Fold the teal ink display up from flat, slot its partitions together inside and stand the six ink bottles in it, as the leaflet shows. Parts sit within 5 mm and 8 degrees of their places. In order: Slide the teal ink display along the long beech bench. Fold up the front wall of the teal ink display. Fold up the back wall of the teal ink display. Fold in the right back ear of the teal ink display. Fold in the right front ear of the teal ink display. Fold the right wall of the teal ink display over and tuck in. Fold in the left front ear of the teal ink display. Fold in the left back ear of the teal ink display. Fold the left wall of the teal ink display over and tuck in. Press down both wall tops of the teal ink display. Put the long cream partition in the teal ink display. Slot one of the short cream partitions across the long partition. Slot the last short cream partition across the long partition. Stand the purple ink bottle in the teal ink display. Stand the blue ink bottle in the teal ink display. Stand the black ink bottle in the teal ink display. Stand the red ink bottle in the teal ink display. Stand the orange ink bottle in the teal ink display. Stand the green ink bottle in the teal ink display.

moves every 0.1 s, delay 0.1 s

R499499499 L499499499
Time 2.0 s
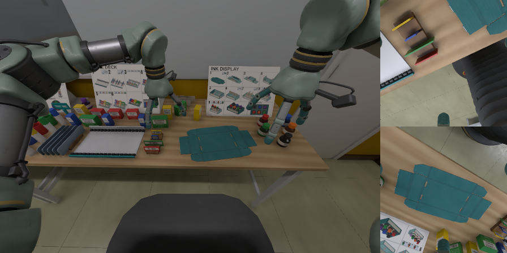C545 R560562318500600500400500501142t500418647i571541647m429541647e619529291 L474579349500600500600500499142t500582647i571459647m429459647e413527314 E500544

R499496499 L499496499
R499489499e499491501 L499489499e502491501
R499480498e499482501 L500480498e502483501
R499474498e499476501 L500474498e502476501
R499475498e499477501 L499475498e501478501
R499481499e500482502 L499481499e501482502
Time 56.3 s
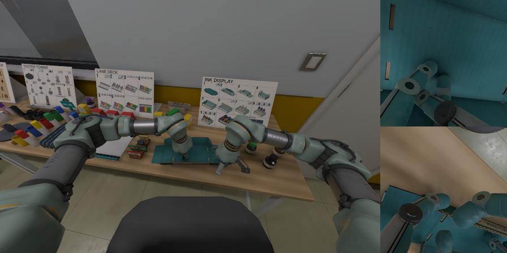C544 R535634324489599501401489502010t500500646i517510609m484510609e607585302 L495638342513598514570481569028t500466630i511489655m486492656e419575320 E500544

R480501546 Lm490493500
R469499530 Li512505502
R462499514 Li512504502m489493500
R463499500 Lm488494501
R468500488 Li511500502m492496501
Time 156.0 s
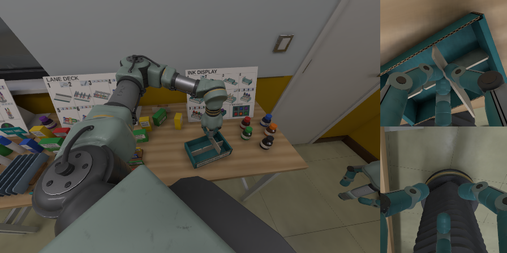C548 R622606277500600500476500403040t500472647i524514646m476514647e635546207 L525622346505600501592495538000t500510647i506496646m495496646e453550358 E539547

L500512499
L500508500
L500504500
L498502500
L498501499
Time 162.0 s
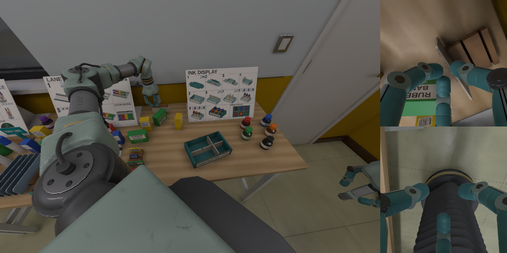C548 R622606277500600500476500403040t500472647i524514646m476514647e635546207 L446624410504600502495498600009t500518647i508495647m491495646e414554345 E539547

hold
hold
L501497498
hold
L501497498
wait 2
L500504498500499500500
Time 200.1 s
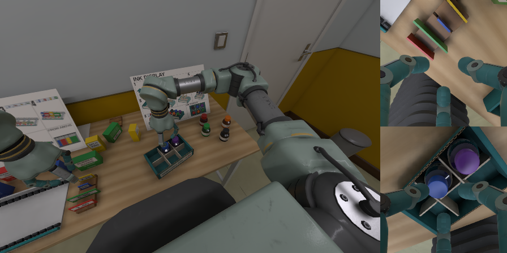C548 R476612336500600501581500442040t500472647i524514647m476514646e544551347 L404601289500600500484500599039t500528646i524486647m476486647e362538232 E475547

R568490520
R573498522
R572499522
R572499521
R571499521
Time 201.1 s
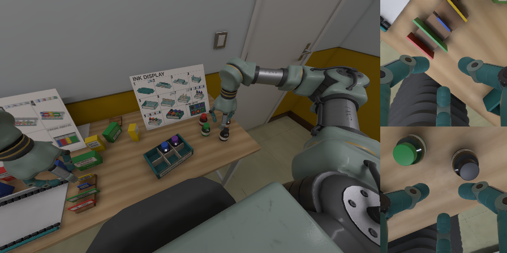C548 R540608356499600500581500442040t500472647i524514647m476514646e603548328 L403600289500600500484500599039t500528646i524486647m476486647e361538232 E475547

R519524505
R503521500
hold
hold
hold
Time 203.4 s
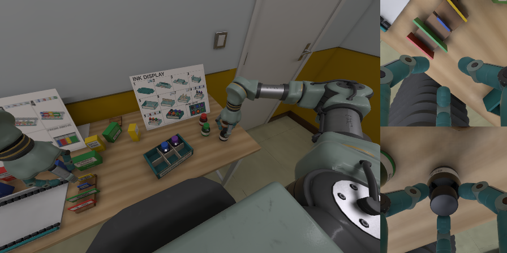C548 R547625358500600500581500442040t500472647i524514647m476514646e608555324 L403600289500600500484500599039t500528646i524486647m476486647e361538232 E475547

R500498499t500506500i496498500m504497500
hold
R500497499t500506500i496497500
Rt500506500i496497500m504498500
Rt500501500i496497500m504498500
Ri500500499m504498500
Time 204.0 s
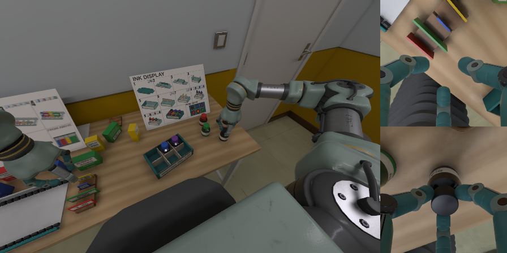C548 R547625358500600500581500442029t500479648i520512647m480511647e608555324 L403600289500600500484500599039t500528646i524486647m476486647e361538232 E475547

Rt500508497i492495497m507496497
R500495498t500515493i485492492m514492492
R500477499i484491492
R500457499t500513494
R500444499i484490492m514492493
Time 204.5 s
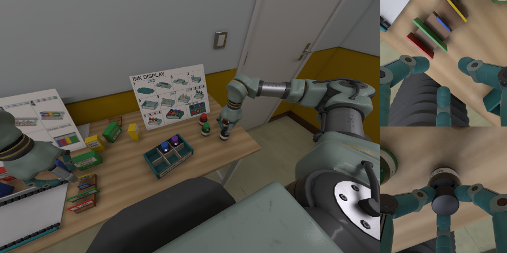C548 R547621357500600500581500442026t500481646i519512646m482511646e609554323 L403600289500600500484500599039t500528646i524486647m476486647e361538232 E475547

R497442497
R485446493t500514494i483488491m516490491e487476509
R469452488t500516493i481487489m518489490
R450468481t500516492i480487488m519489489
R437484476
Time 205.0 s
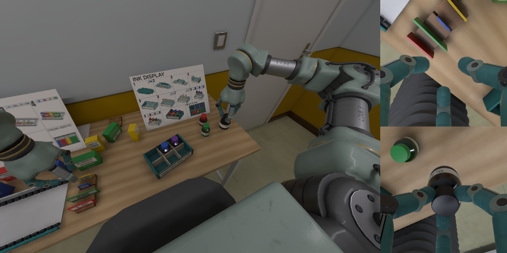C548 R540597355500600501581501441026t500481646i519512646m482510646e606545325 L403601289500600500484500599039t500528646i524486647m476486647e361538232 E475547

R429495472i480487489
R428498472
R428498471
R429499471
R428498471
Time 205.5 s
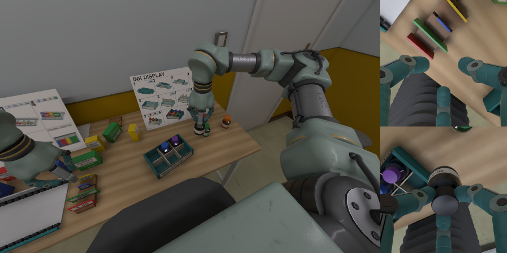C548 R508595343501600500581500442025t500481646i519511646m482510646e581541340 L403601289500600500484500599039t500528646i524486647m476486647e362538232 E475547

R428498472
R429498473
R430500473
R435504474
R442510476
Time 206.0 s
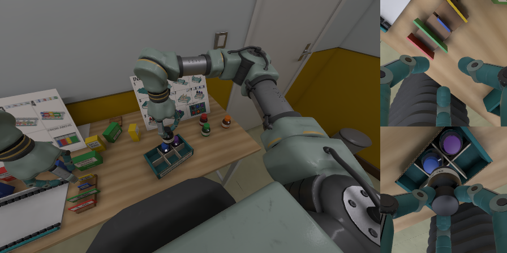C548 R474595331501600500581499442025t500481646i519511646m482510646e546541346 L403601289500600500484500599039t500528646i524486647m476486647e362538232 E475547

R460520484
R478529491
R494533497
R500531499
R502520499500500501500
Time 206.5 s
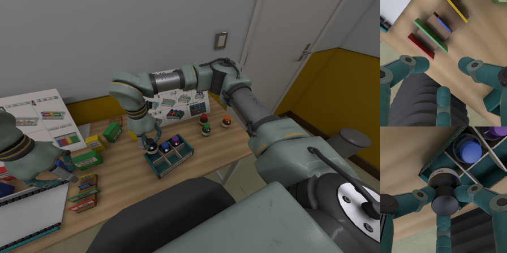C548 R460605325501600500581500441025t500481646i519511646m482510646e528548344 L404601289500600500484500599039t500528646i524486647m476486647e362538232 E475547

hold
hold
hold
hold
R502498500
hold
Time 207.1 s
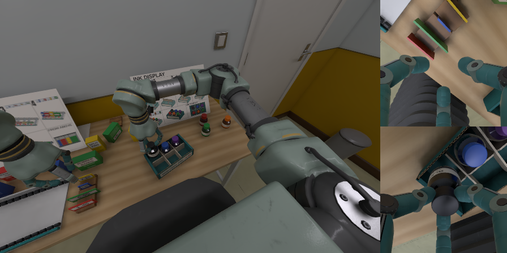C548 R460611325500600500581500441025t500481646i519511646m482510646e527551344 L404601289500600500484500599039t500528646i524486647m476486647e362538232 E475547

R502498500
R503498500
R503498500
hold
hold
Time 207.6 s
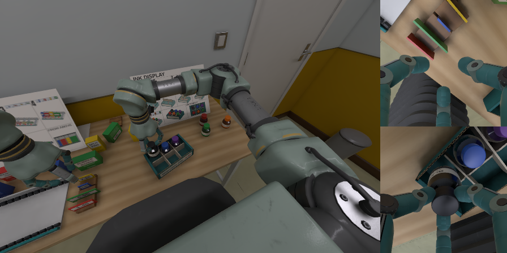C548 R460611325500600500581500441025t500481646i519511646m482510646e528551344 L404601289500600500484500599039t500528646i524486647m476486647e362538232 E475547

R501501499
R500505499
R500513498t500516493i481486489m520490489
R500520499
R501524499
R501524500
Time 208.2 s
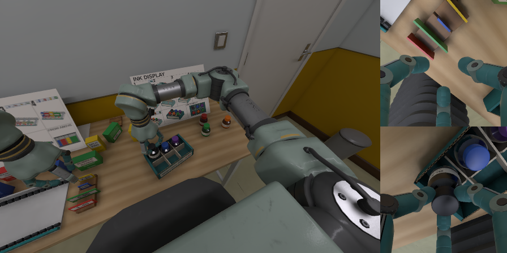C548 R460615325500600500581500442025t500481647i519511646m482511646e527554344 L403601289500600500484500599039t500528646i524486647m476486647e362538232 E475547

R502520499
R502515499
R502508499
Rm518489489
hold
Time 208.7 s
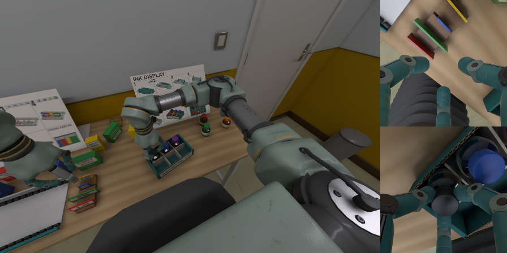C548 R460624325500600500581500441025t500481647i520511646m483511646e527560344 L404601289500600500484500599039t500528646i524486647m476486647e362538232 E475547

hold
R501498500t500508496i489493495m510494495
Rt500501500i499500500m500500501
R501497500t500499500i501501500m499501500
Rt500498500i502501500m498502500
Rt500497499i503501499m498502499
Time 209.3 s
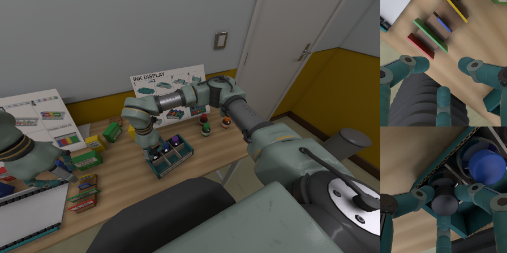C548 R460625325500600500581500441029t500479647i521512647m481511647e527560344 L403601289500600500484500599039t500528646i524486647m476486647e362538232 E475547

R501494499t500493500i505502500m495503500
R503477501t500494500i504502500m496502500
R507458505500501500500i501501500
R521455518500503500500
R536464532500506500500i499500500
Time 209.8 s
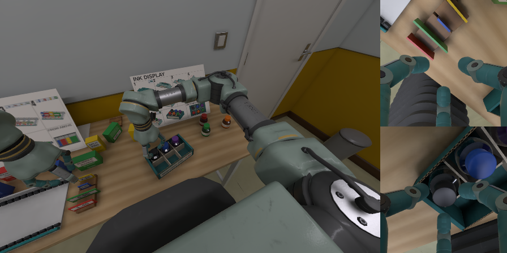C548 R460617326500600500581500441040t500472647i525514646m476514646e528555344 L404601289500600500484500599039t500528646i524486647m476486647e362538232 E475547

R550480546499508500500
R555491553499509500500
R557498556500509500500
R557499555500509500500
R557499554501509500500
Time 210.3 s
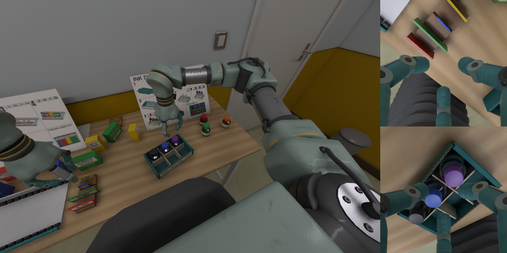C548 R481608346499600500573500432040t500472647i524514646m476514646e552548346 L403601289500600500484500599039t500528646i524486647m476486647e362538232 E475547

R557499554500509500500
R557499555501509499500
R557499555500509499500
R556500554501509500500
R552503550501508500500
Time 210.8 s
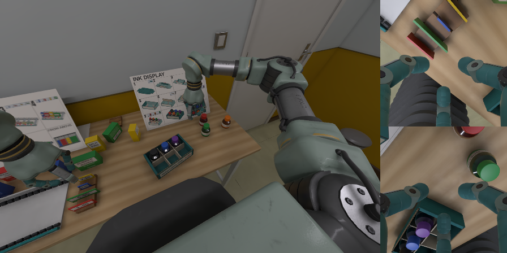C548 R507608372500600499563500422040t500472647i524514646m476514646e572547343 L403601289500600500484500599039t500528646i524486647m476486647e361538232 E475547

R535515534501506500500
R517525515
R504523502
hold
hold
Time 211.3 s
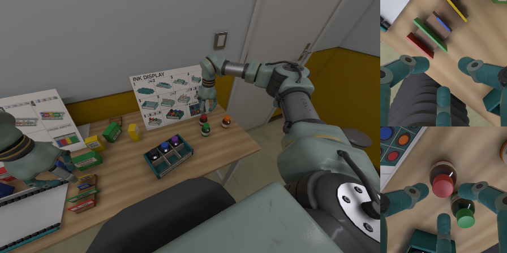C548 R522616386499600499556500417040t500472647i524514646m476514646e577551342 L403601289500600500484500599039t500528646i524486647m476486647e361538232 E475547

hold
hold
hold
hold
R499499499
R498499498
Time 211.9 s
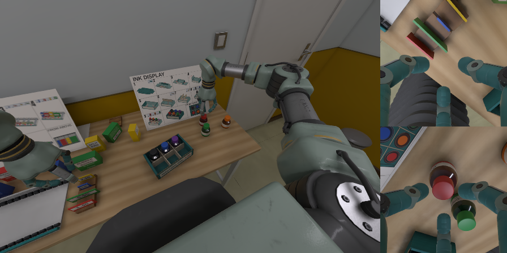C548 R522616386499600500556500417040t500472647i524514646m476514646e577551342 L403601289500600500484500599039t500528646i524486647m476486647e361538232 E475547

hold
hold
hold
R500508498
R500517497
R500523497
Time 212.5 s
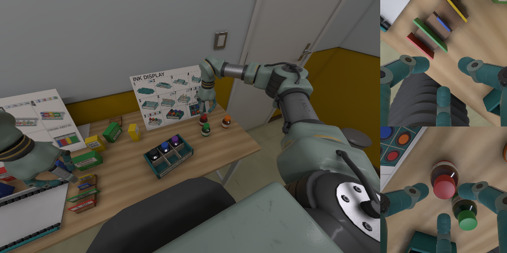C548 R521617386499600500556500417040t500472647i524514646m476514646e577552342 L403601289500600500484500599039t500528646i524486647m476486647e361538232 E475547

R500521498
R500514499
hold
hold
hold
